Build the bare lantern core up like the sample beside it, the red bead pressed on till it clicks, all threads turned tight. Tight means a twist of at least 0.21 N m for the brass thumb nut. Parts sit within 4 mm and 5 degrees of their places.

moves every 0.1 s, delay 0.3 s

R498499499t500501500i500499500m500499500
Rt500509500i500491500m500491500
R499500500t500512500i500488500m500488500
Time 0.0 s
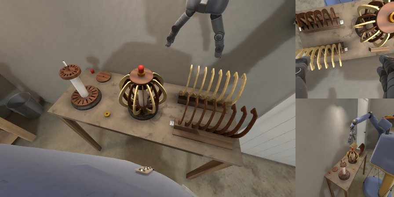C552 R542555361500600500412500548152t500408677i515590678m485590678e620448285 E528552

R499501500t500511499i500489499m500489499
Rt500508499i500490499m500490499
Rt500507500i500489500m500489500
Rt500506500i500488500m500488500
Rt500506500i500488500m500488500
Rt500507500i500488500m500488500
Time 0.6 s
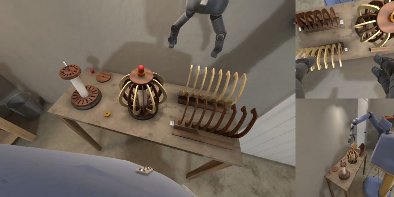C552 R542556361500600500412500548131t500422676i515575678m485575678e620449285 E528552

Rt500508500i500488500m500488500
R497498499t500508500i500488500m500488500
Rt500509500i500488500m500488500
Rt500509500i500488500m500488500
Rt500510500i500488500m500488500
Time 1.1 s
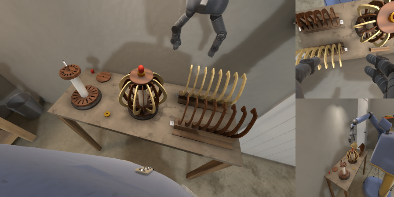C552 R542556361500600500412500548102t500433677i515557678m485557678e620449285 E528552

Rt500510500i500488500m500488500
Rt500510500i500488500m500488500
Rt500512500i500488500m500488500
Rt500512500i500488500m500488500
Rt500512500i500488500m500488500
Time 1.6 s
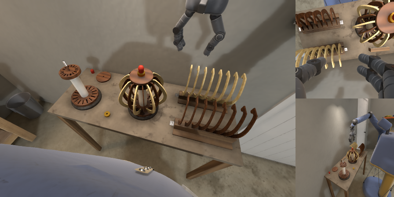C552 R541556361500600500412500548070t500447677i515539678m485539678e620448285 E528552

R498496500t500512500i500488500m500488500e501498501
R498488500t500512500i500495500m500495500e501490501
R498480499t500513500i500495500m500495500e501482501
R498475499t500513500e501478500
R499475499t500504499i500495499m500495499e501479500
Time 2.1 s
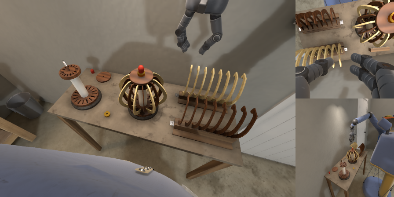C552 R541556361500600500412500548034t500465677i515521678m485521678e620448285 E528552

R499479500t500501500i500499500m500499500e501481501
R499487500t500504499i500497499m500497499e501488502
Rt500513496i500492497m500492497
Rt500503500i500501500m500501500
hold
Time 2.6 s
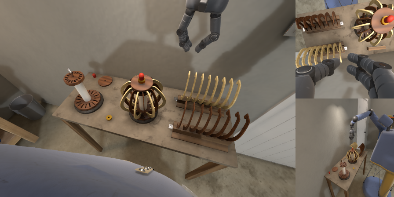C552 R541555361500600500412500548015t500478676i515515678m485515678e620448285 E528552

hold
hold
R498499499 B499501500
B496506500
B493512500
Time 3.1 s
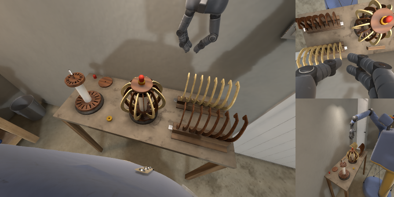C552 R541556361500600500412500548010t500482676i515515678m485515678e620448285 E528552

B489518500
B484524500
B480531500
B477537501
B474542501
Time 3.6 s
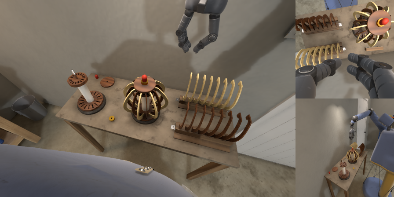C552 R541556361500600500412500548011t500482676i515516678m485516678e618448285 E528552

B471546500
B468551500
B465555501
B463558501
B462561501
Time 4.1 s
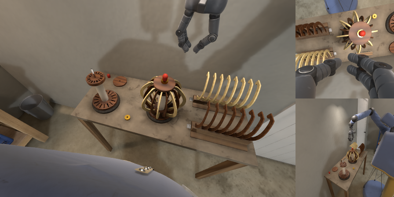C552 R541556361500600500412500548012t500482676i515516678m485516678e619448285 E528552

B461562501
B460563500
B459564500
B460563501
B461562501
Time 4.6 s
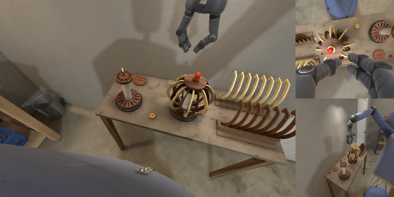C552 R541555361500600500412500548012t500482676i515516678m485516678e619448285 E528552

B462561501
B463559500
B465556500
B467552501
B469547501
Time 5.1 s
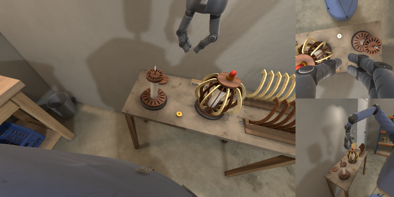C552 R541556361500600500412500548012t500482676i515516678m485516678e620448285 E528552

B473543500
B476538500
B479533500
B483526501
B488520501
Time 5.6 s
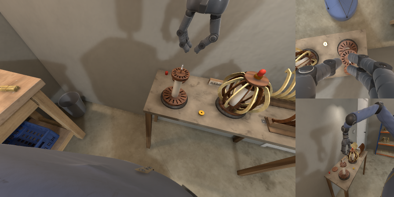C552 R542555361500600500412500548012t500482676i515516678m485516678e621448285 E528552

B492514500
B495507500
hold
hold
hold
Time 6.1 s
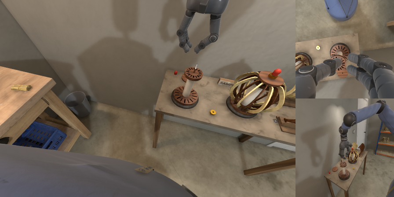C552 R542556361500600500412500548012t500482676i515516678m485516678e621448285 E528552

hold
hold
hold
hold
hold
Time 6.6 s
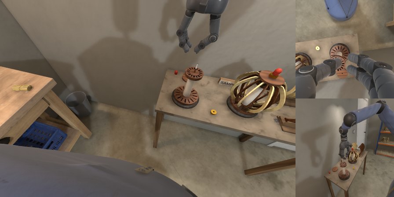C552 R541556361500600500412500548012t500482676i515516678m485516678e620448285 E528552

hold
hold
Re502500503
Re502498504
R498500499e503497505
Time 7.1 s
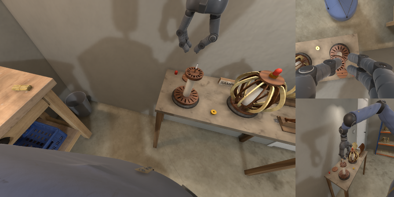C552 R541556361500600500412500548012t500482676i515516678m485516678e620448285 E528552

Re503497506
Re504496506
Re504495507
Re504494508
Re504493508
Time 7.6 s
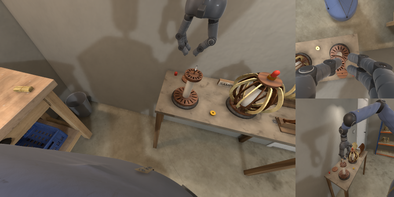C552 R541559361500600500412500548012t500482676i515516678m485516678e620450287 E528552

Re504493508
Re504493509
Re505492510
R498499500e505491510
Re504491510
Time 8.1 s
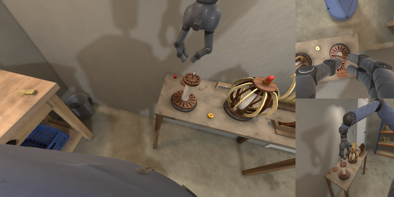C552 R541567361500600500412500548012t500482676i515516678m485516678e622454290 E528552

R498500499e504492510
Re504492510
Re504492510
Re504492510
Re503492510
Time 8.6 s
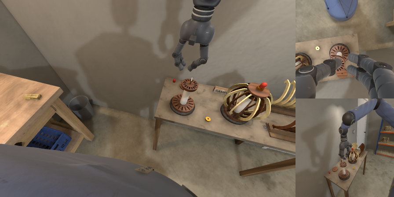C552 R541578361500600500412500548012t500482676i515516678m485516678e623459295 E528552

Re503492510
Re503492509
Re503492509
Re503493509
Re503493509
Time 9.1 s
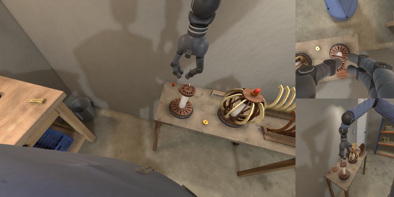C552 R541589361500600499412500548012t500482676i515516678m485516678e624465300 E528552

Re503493509
Re503493509
Re502493509
R498498499e502493509
Re502493508
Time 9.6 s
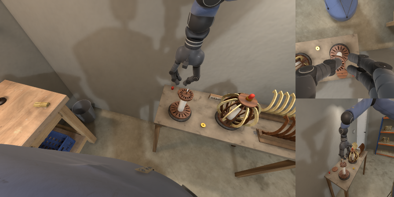C552 R541600361500600500412500548012t500482676i515516678m485516678e624472305 E528552

Re502495507
Re502497505
Re502498504
Re502498503
hold
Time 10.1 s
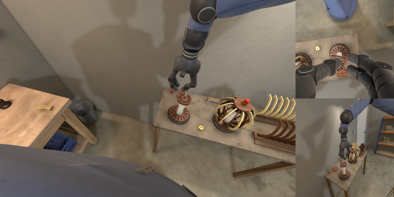C552 R541611360500600500412500548012t500482676i515516678m485516678e625478309 E528552

Re502499502
hold
hold
hold
hold
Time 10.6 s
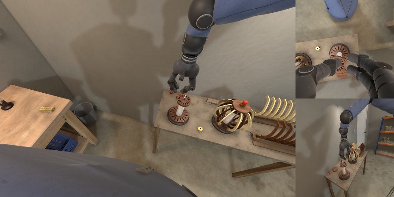C552 R541615360500600500412500548012t500482676i515516678m485516678e625480310 E528552

hold
E499500
E484500
E458501
E432502
E422502
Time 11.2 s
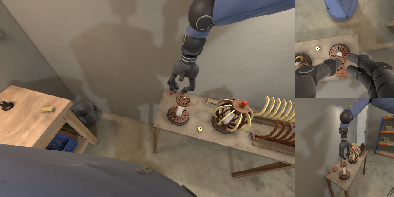C552 R541615360500600500412500548012t500482676i515516678m485516678e624480311 E528552

E435502
hold
hold
hold
hold
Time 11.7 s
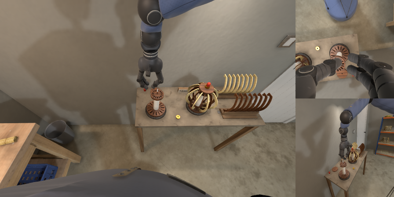C553 R500615367500600500402500518012t500482676i515516678m485516678e595480346 E510553

hold
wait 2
R507500499500499500500
R518503499500497500500
R533506500500495500500
R544509501500494500500e538505489
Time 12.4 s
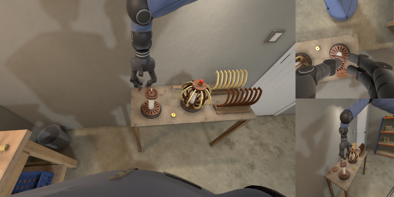C553 R495615367500600500401500514012t500482676i515516678m485516678e590480350 E508553

R553511501500492500500e544505485
R558512500500491499500e549506482
R561512500501491499500e553508479
R562513500501491499500e552510477
R562513501501491500500e552510474
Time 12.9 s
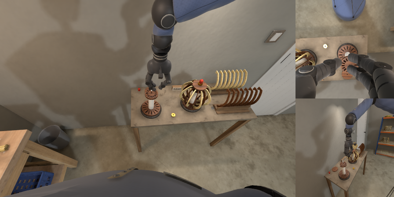C553 R516620368499600500400499503012t500482676i515516678m485516678e606482345 E508553

R562513501501490500500e551511471
R562512501502490500500e551513468
R562513500502491500500e550515466
R562513500502491500500e549516464
R562513500502491500500e546517462
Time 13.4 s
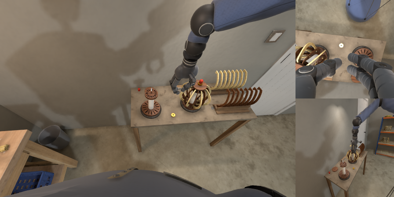C553 R549627369499600501401499485012t500482676i515516678m485516678e633486331 E508553

R562513501503491500500e545518459
R562512501503491500500e544519457
R562512500503491500500e541520456
R562513500503491501500e537520456
R562513500503491501500e534520455
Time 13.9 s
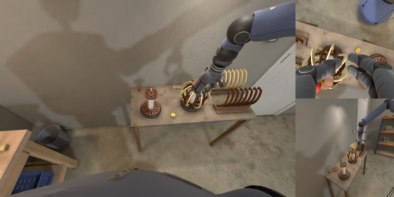C553 R582634369496600504405498469012t500482676i515516678m485516678e658494312 E508553

R562512501503491501500e530521457
R561513501502491501500e527522460
R559512501502491501500e526529461
R560512501502491501500e528544459
R561513500502491501500e527556459
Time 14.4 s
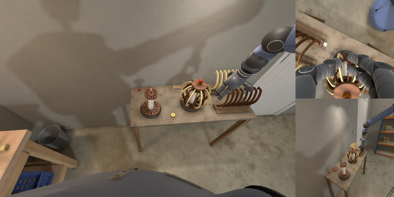C553 R614642370492599508412496453012t500482676i515516678m485516678e677504288 E508553

R562513500502491501500e521551464
R561513500502491501500e513535473
R560512502502492500500e507519483
R560512503502491500500e503510492
R560513503501491500500e501506499
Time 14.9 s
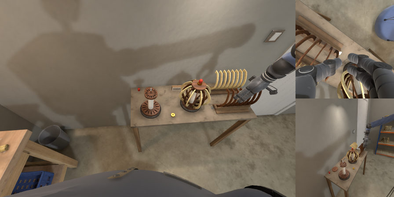C553 R646649371486599509421494439012t500482676i515516678m485516678e689525267 E508553

R561514503501491501500e500505503
R562515503501491500500e498505511
R561515504501491500500e496505518
R552515506501492499500e495510522
R543515508501494498500e495518522
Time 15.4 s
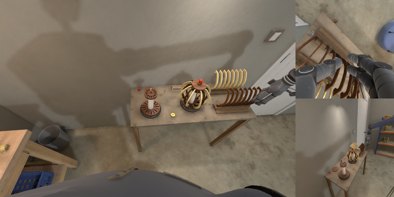C553 R679657373482598508432494427012t500482676i515516678m485516678e691531263 E508553

R528513510500496498500e496521521
R514511510500498499500e495518521
R503506507e497512514
hold
R498497500501500499500
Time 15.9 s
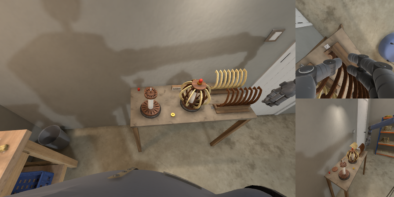C553 R702665377481598507441494419012t500482676i515516678m485516678e689537271 E508553

R499497499
R498498500
R495500509e495507515
R492502520500499499500e492511525
R492504522e491510528
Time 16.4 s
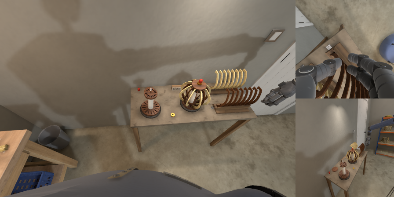C553 R702667378481598507442495419012t500482676i515516678m485516678e689539273 E508553

R495504516e492507523
R498501510e494506517
R500500506
R500499503
R500499501
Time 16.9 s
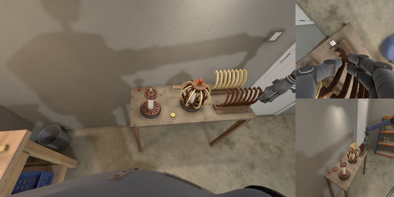C553 R700669386482598507442495418012t500482676i515516678m485516678e686542281 E508553

hold
hold
Rt500502500i500498500m500498500
Rt500504500i500496500m500496500
Rt500504500i500496500m500496500
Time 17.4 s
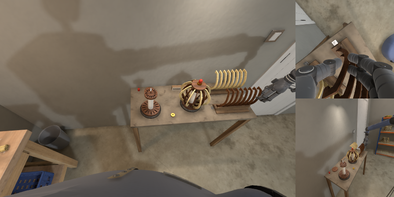C553 R701670388482598507442495418012t500482676i515516678m485516678e685543284 E508553

Rt500504500i500496500m500496500
Rt500504500i500496500m500496500
Rt500504500i500496500m500496500
Rt500504500i500495500m500495500
R499496499t500508497i500494498m500494498
R499493499t500518490i500487493m500486493
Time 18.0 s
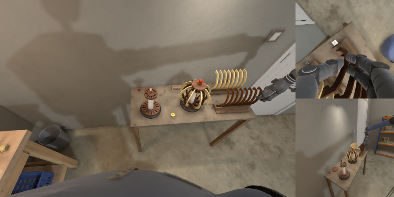C553 R701670388482598507442495418001t500487676i515511678m485511678e685543284 E508553

R499489499t500527484i500480489m500478488
R498485499m500478488
R498482499i500483491m500477488
R499480498i500483491
R499481498
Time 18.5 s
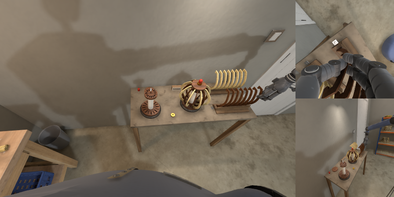C553 R701668388482598507442495418000t500494674i515504675m485508677e685542283 E508553

R499482499
R499487499
R499491499
R499495499
hold
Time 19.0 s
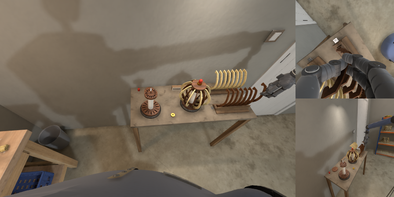C553 R701659388482598507442495418000t500495674i515503675m485508677e686539281 E508553

R498497499
hold
hold
hold
hold
Rm500476487
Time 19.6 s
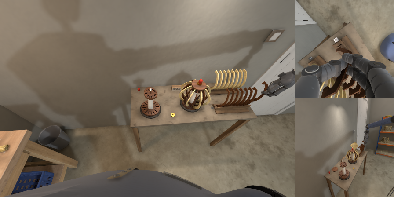C553 R701657388482598507442495418000t500495674i515503675m485508677e686538281 E508553

R498497499
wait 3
R500498490500499500500
R500497480500498500500
R498498468500497500500
R493499461500496500500
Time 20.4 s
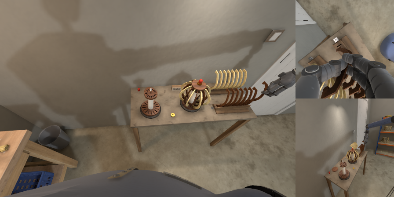C553 R701657388482598507442495418000t500495674i515503675m485508677e686538281 E508553

R485500461500494500500t500522487e509501469
R475499467500493500500
R460499475499491500500
R448499481499489500500
R440498488499487501500
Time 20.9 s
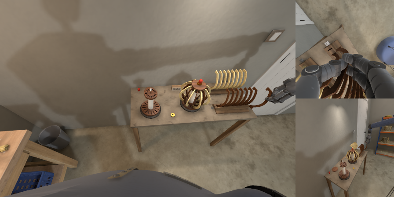C553 R699657373482598506448496415000t500494674i515503675m485507677e691538265 E508553

R436498491499487501500e500498504
R435499493500487501500e497497511
R434499495500487501500e497497514
R435499496499487501500e495498521
R435498496499488501500m500475486e493497525
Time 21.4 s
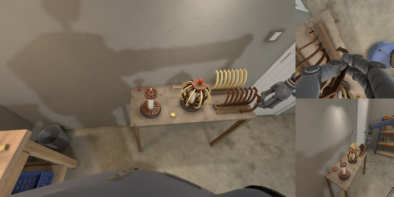C553 R673657364482598502465496406000t500494674i515503675m485507677e693538258 E508553

R434499497500488501500e492496527
R434499497500488501500
R434498499500487501500
R434499500500487501500
R434498502500488500500e484496541
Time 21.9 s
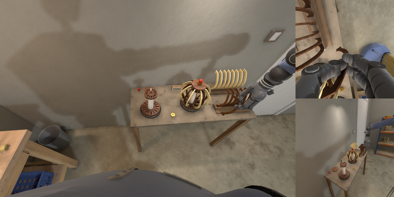C553 R639658362482598498487495401000t500494674i515503675m485507677e690536268 E508553

R435498503499489500500e480494546
R435496506499489501500e476495548
R435497508500489501500e473498549
R435497511500489501500e469498551
R436494513500490501500e467496550
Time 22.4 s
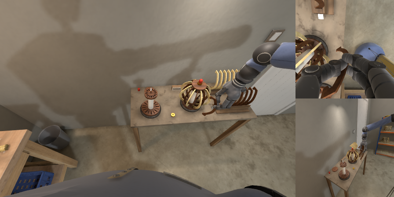C553 R606657363484598494509495401000t500494674i515503675m485507677e682534290 E508553

R436494514500490501500t500521488e464497549
R437493515501490500500e461497548
R437493517501491500500e458498547
R438495518500491500500e456499545
R439499518500490501500e452502543
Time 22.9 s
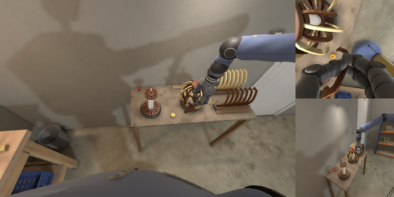C553 R573656369485598490528494404000t500494674i515503675m485507677e666531317 E508553

R440503518500490501500e450504541
R446508517501491500500
R455514514501492500500
R469514509501494501500
R481510505m500474485
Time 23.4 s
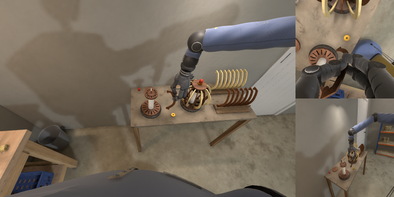C553 R542655378487598487545494411000t500494674i515503675m485507677e641530341 E508553

R491505502
R496501500
R498498499500500500500
hold
R499499500
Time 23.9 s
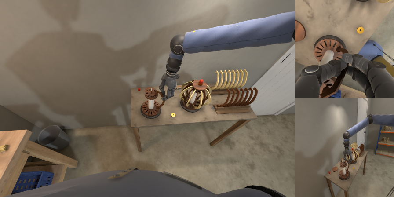C553 R528661383488598486553495415000t500494674i515503675m485507677e627534351 E508553

hold
R499500500
R498500501
R498502501
R498503500
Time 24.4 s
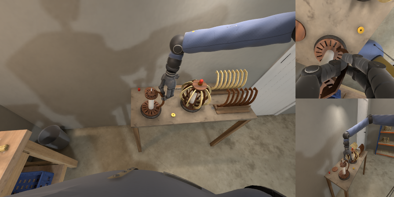C553 R528661383488598486553495415000t500494674i515503675m485507677e627535351 E508553

R499504499
R499503499
R499502498501499500500
R498501498
R498502498501499500500
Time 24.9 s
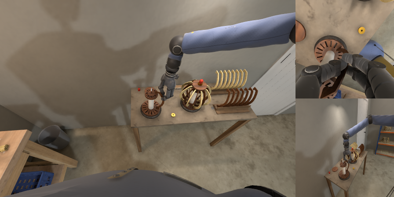C553 R527663384488598486553495415000t500494674i515503675m485507677e626536351 E508553

R499504498
R499505499
R499504499
R499503499t500520489m500473484
hold
